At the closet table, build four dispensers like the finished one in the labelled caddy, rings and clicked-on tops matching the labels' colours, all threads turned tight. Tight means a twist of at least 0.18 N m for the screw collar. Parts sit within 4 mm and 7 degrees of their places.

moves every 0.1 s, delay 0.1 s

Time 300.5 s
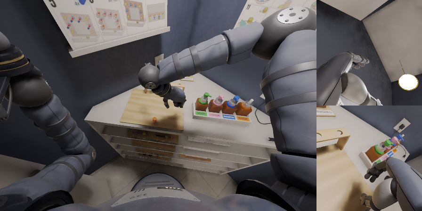C552 R512604330500600500596500528033t515522624i524570626m506571625r490540566l479539559e556524317 L442489302562430535567571523096t515512623i521394624m504394625r487393622l472396602e423618278

R459525488500503500500e458525505
R467523491500502501500e470531505
R479519495500502501500e486532505
R490512498e494522503
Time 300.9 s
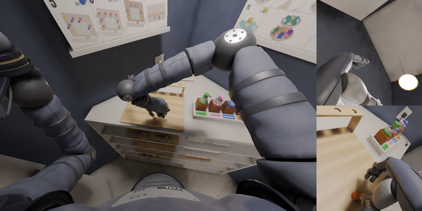C552 R497614326500600500597500523033t515522624i524570626m506571625r490540566l479539559e543537319 L442489302562430535567571523096t515512623i521394624m504394625r487393622l472396602e423618278

R497505499e498509501
Re500501500
hold
hold
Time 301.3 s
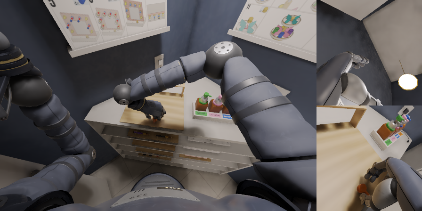C552 R495616326500600500597500523033t515522624i524570626m506571625r490540566l479539559e542538319 L442489302562430535567571523096t515512623i521394624m504394625r487393622l472396602e422618278

R500505500t500504500i500494499m500495500e500507501
R499511500i500494499e499515502
R499513500i500495500m500495500e499517502
R499512500t500503500i500497500m500495500e502516502
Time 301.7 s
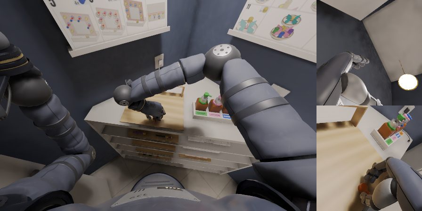C552 R494619326500600500597500523025t515526624i524565625m506566625r490540566l479539559e542543320 L442489302562430535567571523096t515512623i521394624m504394625r487393622l472396602e423618278

R500508500i500496500m500495500 Le500500500
Rt500503500i500496500m500495500
Rt500503500i500496500m500495500
Rt500504500i500496500m500495500
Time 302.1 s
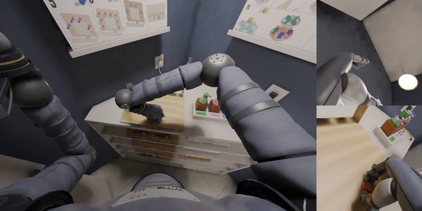C552 R494622326500600500597500523018t515528624i524561625m506561625r490540566l479539559e543546320 L442489302562430535567571523096t515512623i521394624m504394625r487393622l472396602e423618278

Rt500499500i500495500m501500500
Rt500505499i499499500m500498499
Rt501512497i499497498m500495497r500500497l500500498
Rt502515496i499496498m499494497
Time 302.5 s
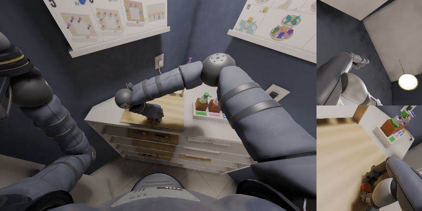C552 R494622326500600500597500523016t515528624i524559626m506559625r490540566l479539559e543546320 L442489302562430535567571523096t515512623i521394624m504394625r487393622l472396602e423618278

Rt501511497i499496498m500495498r500500497l501500497
Rt501511497i499494498m500494498r500500497
R500498500r500500497l501501498
R500491500r500500497l500501498e502500500
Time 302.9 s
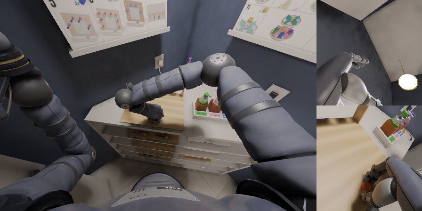C552 R494622326500600500597500523014t516530624i524560625m507559625r490540562l479539556e543546320 L442489302562430535567571523096t515512623i521394624m504394625r487393622l472396602e423618278

R502482500t500512497r500500497l500500498e507498501 Le500500500
R506468501m499493497l500500498e508475499
R513456501r500501497l500501498e511450495
R523453501t501513497l500501498e517438489
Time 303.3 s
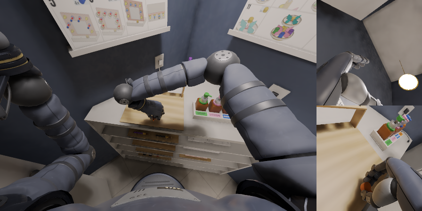C552 R496612326500600500597500523014t515530624i524559625m506559625r490540559l479540553e546536319 L442489302562430535567571523096t515512623i521394624m504394625r487393622l472396602e423618277

R531455501i499493498e525439484
R540462503t501514496m500493497r500501499l500501499e536454485
R546470504t501515495m500492496e545471487
R551477504r499502499e547476484
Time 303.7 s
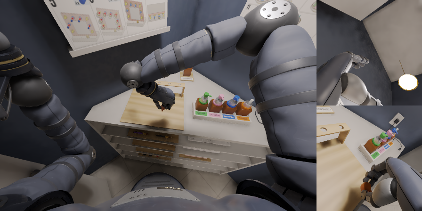C552 R511594327500600500597500523014t515530624i524559625m506559625r490541557l478542551e561516313 L442489302562430535567571523096t515512623i521394624m504394625r487393622l472396602e423618278

R553482504i498492497e546476480
R553485504e548483479
R554489504e550493480
R555493504e551500478
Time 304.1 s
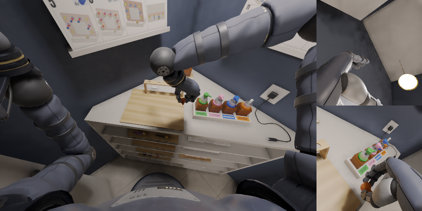C552 R533586329499600500597501523014t515530624i524559625m506558625r490543556l478542551e583509305 L442489302562430535567571523096t515512623i521394624m504394625r487393622l472396602e423618278

R556496505e550504476
R556497505e549508474
R555497504e547510471
R555498504e544512469
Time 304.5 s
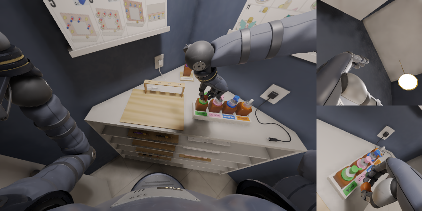C552 R557585331499600500597501523014t515530624i524559625m506558625r490543556l478542551e604512293 L442489302562430535567571523096t515512623i521394624m504394625r487393622l472396602e423618278

R555498504e543517467
R555498504e540522467
R556498504
R556499504
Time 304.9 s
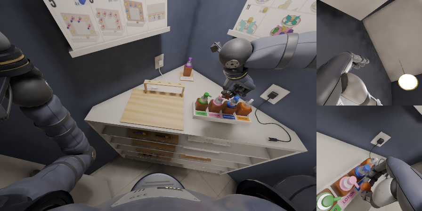C552 R581584332499600500597501523014t515530624i524559625m506558625r490543556l478542551e621521278 L442489302562430535567571523096t515512623i521394624m504394625r487393622l472396602e423618278

R554501504
R549504504
R543508504
R530511503e511522485
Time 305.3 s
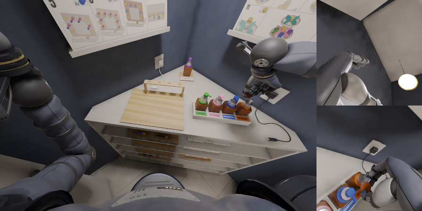C552 R603585334499600500597501523014t515530624i524559625m506558625r490543556l478542551e631531266 L442489302562430535567571523096t515512623i521394624m504394625r487393622l472396602e423618278

R517512502e506519494
R506508501e504509496
R501503500
hold
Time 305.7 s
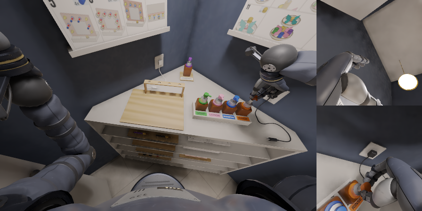C552 R610589335500600500597500523014t515530624i524559625m506558625r490543556l478542551e633536263 L442489302562430535567571523096t515512623i521394624m504394625r487393622l472396602e422618278

hold
R500501500500501500500
R501503500500503500500i499493498m499493497
R501505500500503500500
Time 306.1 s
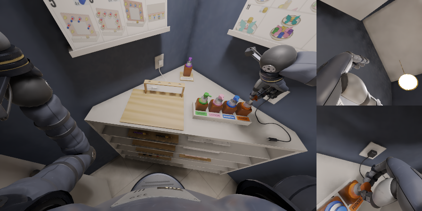C552 R610589335500600500598500522014t515530624i524559625m506558625r490543556l478542551e632536264 L442489302562430535567571523096t515512623i521394624m504394625r487393622l472396602e423618278

R501507500500502500500
R501507500
R500507500
hold
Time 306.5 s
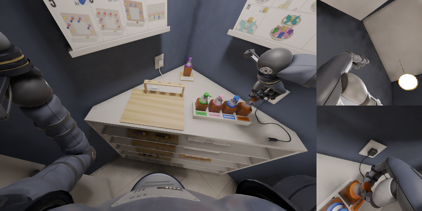C552 R610592335500600500598500519013t515530624i524559625m506558625r490543556l478542551e632536265 L442489302562430535567571523096t515512623i521394624m504394625r487393622l472396602e423618278

R500502500
hold
hold
R500501500t500508498i499496499m500496499
Rt500499500i500499500m500499500
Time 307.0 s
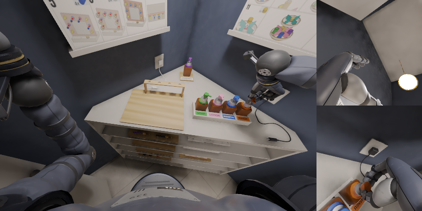C552 R610593335500600500598500519014t515530624i524559625m506558625r490543556l478542551e632536265 L442489302562430535567571523096t515512623i521394624m504394625r487393622l472396602e423618278

Rt500498500i500501500m500501500
R500502500t500498500i500503500m500503500
Rt500497500i500504500m500504500
Rt500493500i500510500m500511500r500499502l500499501
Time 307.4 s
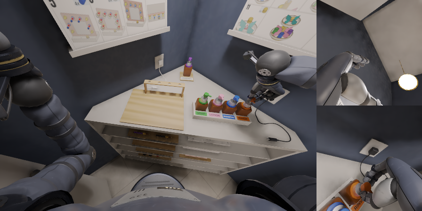C552 R610593335500600500598500519019t515527624i524562626m506561625r490543556l478542551e632537265 L442489302562430535567571523096t515512623i521394624m504394625r487393622l472396602e423618278

Rt500495500r501497503l501498505
Rt500498500r500498506l500499503
R500498500r500499504l501498503
R500491500m501500500l501498503
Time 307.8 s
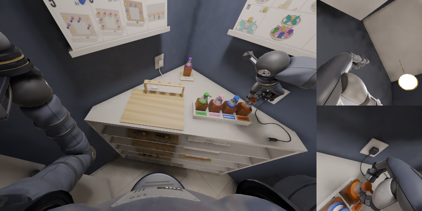C552 R610593335500600500598500519033t515522624i524571626m506571625r490540561l478540555e632537265 L442489302562430535567571523096t515512623i521394624m504394625r487393622l472396602e423618278

R500486500t500505500i500495500m501495500r500500505l501499505
R501488500t500511500i500494500m500489500
R503494501i500494500m500495500
Rt500504500i500494500m500495500
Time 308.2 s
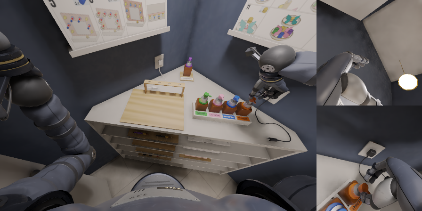C552 R611589335500600500598500519020t515530624i524566626m506563626r490540566l479539560e633536264 L442489302562430535567571523096t515512623i521394624m504394625r487393622l472396602e423618278

Rt500498500i500499500m500499500
Rt500503499i499497499m500495499r500500499l500500499
Rt500502500i500495500m500496500r500500499l500500499
Rt500503500i500495500m500495500r500500501
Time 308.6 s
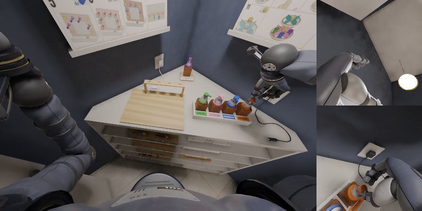C552 R611589335500600500598500519013t515533624i524562625m506560625r490540566l479539559e633536264 L442489302562430535567571523096t515512623i521394624m504394625r487393622l472396602e423618278

Rt500503501i500495500m500495500r500500501
R500499500i500494500m500495500l500500501
Rt500504500i500495500m500495500
Rt500506500i500494500m500496500
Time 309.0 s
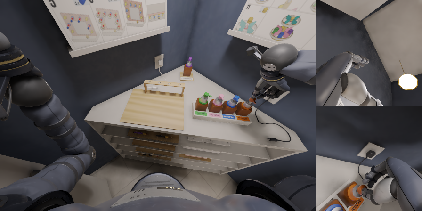C552 R611588335500600500598500519003t515536625i524555626m506554626r490540566l478539560e632536264 L442489302562430535567571523096t515512623i521394624m504394625r487393622l472396602e423618278

R500501500
R500503500t500505500
R500506500t500505498i499497498m500497498r500500499l501500499
R500508499t500508497i499496498m500496498r500500498l501501498
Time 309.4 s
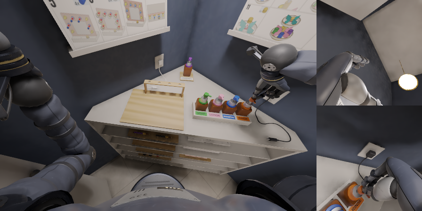C552 R611589335500600500598500519000t515540625i524551626m506551626r490540566l478539560e633536264 L442489302562430535567571523096t515512623i521394624m504394625r487393622l472396602e423618278

R500511499t501512495i498494497m499494497r500500497l501500497
R501513500t501516494i498493497m499493496r500500497l501500497
R502514500t501515494r500500497
Ri497491497m499493497r500500497l501500498
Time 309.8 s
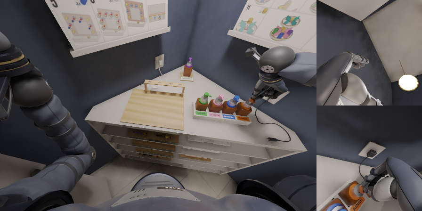C552 R611590336500600501598500519000t516543624i524550625m506548623r490540563l479539557e633537265 L442489302562430535567570524096t515512623i521394624m504394625r487393622l472396602e423618279

R503513500i497491497m499493498r500500497l500500498
Rr500500497l500500498
Ri498493497m500496498r500500497l500500498
R503515499m500496498r500501497l500501498
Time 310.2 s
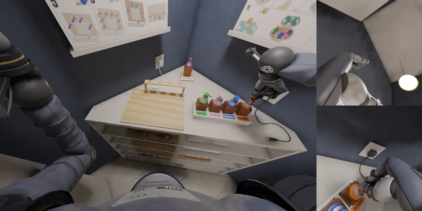C552 R611590336500600501598500519000t515543624i523549625m505547624r490540560l479539554e633537265 L442489302562430535567570524096t515512623i521394624m504394625r487393622l472396602e424618279

R503518499
R503520499l500501499
Rr500501499l500501499
Ri498491497m500494498
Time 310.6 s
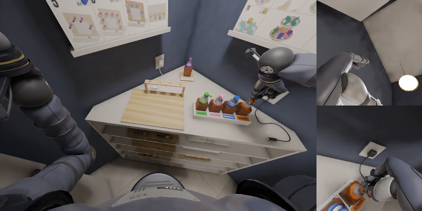C552 R611590336500600502598499519000t515544623i524550625m505548623r490541557l479540552e634537265 L442489302562429535567570524096t515512623i521394624m504394625r487393622l472396602e424618279

Rr499501499l500501499
Ri497493497m500496498r499501499
R505516500t501512496i497495498m500497499r500501499
R505508500t501513495i497494497m499496498
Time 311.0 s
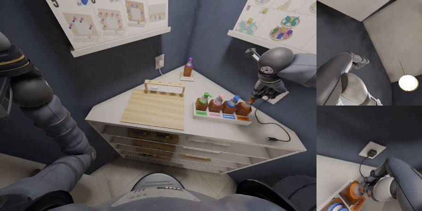C552 R611590336500600502598500519000t516544623i524550626m506547623r490542556l478542551e634537265 L442489302562429535567570524096t515512623i521394624m504394625r487393622l472396602e424618279

R504502500498501500500i497491496m499494498r500501500
R503498500
R502497499
R500497499i498493497m500495497
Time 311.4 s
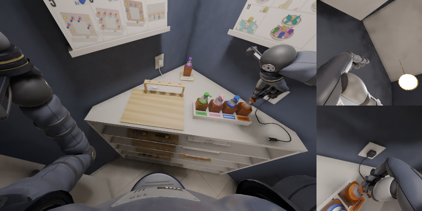C552 R611589335500600500598500519000t515544623i523550625m505547624r490543556l478542551e632536264 L442489302562430535567571523096t515512623i521394624m504394625r487393622l472396602e422618278

hold
hold
hold
R502500500
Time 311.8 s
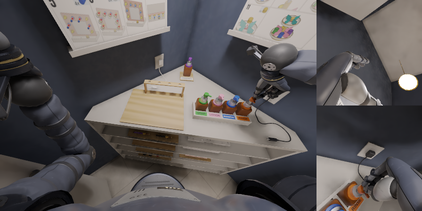C552 R611588335500600500598500519000t515544623i523550625m505548624r490543556l478542551e633536264 L442489302562430535567571523096t515512623i521394624m504394625r487393622l472396602e423618278

R503501500m500495497
R502502500t501510496i499494497m500497498r500501499l500501499
R501505500t500501499i500499499m500501500
R500507500r500499501l501500501
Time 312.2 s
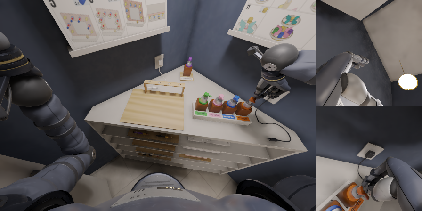C552 R612589335500600500598500519000t515544623i524550625m506548624r490543556l478542550e633537264 L442489302562430535567571523096t515512623i521394624m504394625r487393622l472396602e423618278

R500508499r500498503l501498503
R500511499t500507498i499495499m500497499r500498503l501498503
R501514500t501512496i498492498m500494498r500500501
R501514500t501513496i497491497m500494497r500501499l500501499
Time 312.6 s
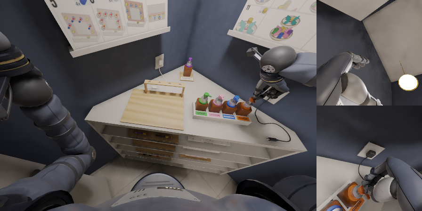C552 R612590335500600501598500519000t516545623i525551626m506549624r490542558l479540553e633537265 L442489302562430535567571524096t515512623i521394624m504394625r487393622l472396602e423618279

hold
Rr500501498
Rl500500499
hold
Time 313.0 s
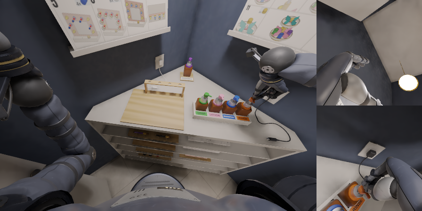C552 R612590336500600501598499519000t516546623i524551626m506549624r490543557l478541551e634537265 L442489302562430535567570524096t515512623i521394624m504394625r487393622l472396602e424618279

R503512500t501510496
R503505500t500503498i499498498m500501499r500499502l500499501
R503495499t499488501i501512501m500513501r500496504l500499503
R501479492499497500500t499478501i501515499m501520501r500498508l500499505
R497463482500492500500t499479502i501517500m500518502l501499504
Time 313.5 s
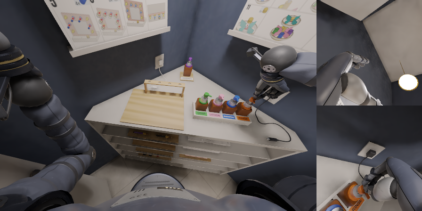C552 R612588334500600500598500519002t516540623i524557626m506557624r490540559l478540553e633537262 L442489302562430535567571523096t515512623i521394624m504394625r487393622l472396602e422618278

R494461468500488500500i499510500r500500504
R494469462500485500500i499505500r500500502l500500502
R496482471500488500500m500501500r500500502l500500502
R499491485500494499500
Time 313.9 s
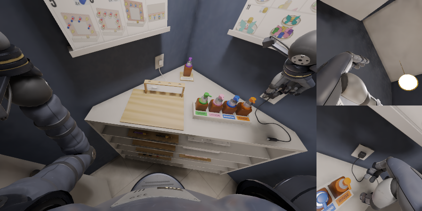C552 R610574322500600501593500537032t515523625i524570626m506570626r490540565l478540557e637544251 L442489302562430535567571523096t515512623i521394624m504394625r487393622l472396602e423618278

R499495493499497499500l500500502e501502493
R498495494499497500500e500500493
R498496495l501500501e501499494
Re500498498
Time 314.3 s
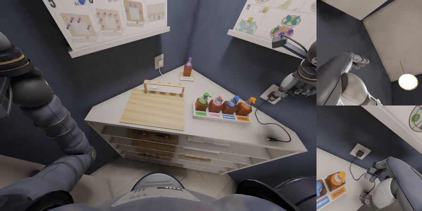C552 R609571318500600500591500542033t515523625i524571625m506571625r490540566l478540559e637545248 L442489302562430535567571523096t515512623i521394624m504394625r487393622l472396602e423618278

hold
R500501501500500500500
hold
R500500499 Lt514491502i501494498m500497500
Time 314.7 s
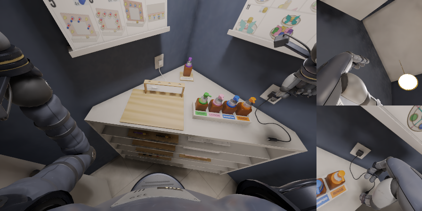C552 R609571318500600500591500542033t515523625i524571625m506571625r490540566l479540560e637545248 L442489302562430535567571523096t515512623i521394624m504394625r487393622l472396602e423618278

Lt545464498i502482491m500486497r499494498l499499499
Lt559435481i504473484m500477494r498484493l497496498
Lt539416461i504471477m500466485r496470483l493489492
Lt499421454i503482484m500472484l490481483
